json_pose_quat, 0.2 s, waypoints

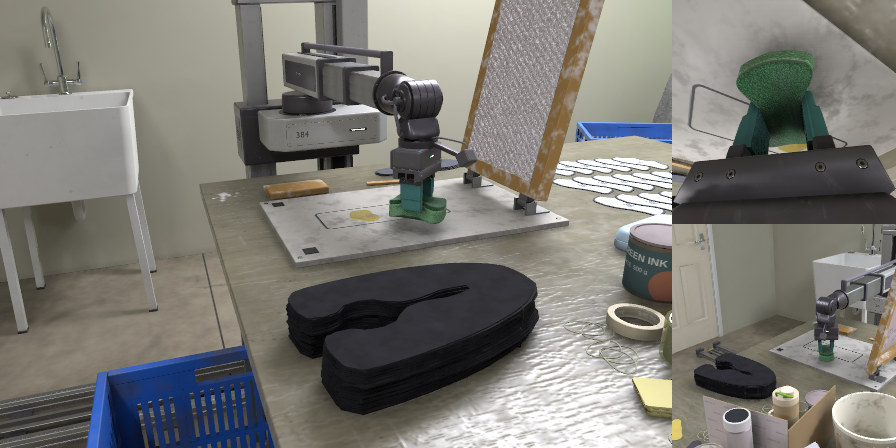R 711 37 62, 0 0 -100, 65 -76 0, 35. Base. Camera 1616 -385 387, -90 26 -35, 29 96 -3
{"arm": {"position": [0.711, 0.037, 0.062], "rotation": [0.000, -0.939, -0.344, -0.003], "gripper": 0.035}, "base": [0.000, 0.000, 0.000]}

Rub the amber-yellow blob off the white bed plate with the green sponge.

{"arm": {"position": [0.671, 0.006, 0.062], "rotation": [-0.001, -0.939, -0.344, 0.000], "gripper": 0.033}}
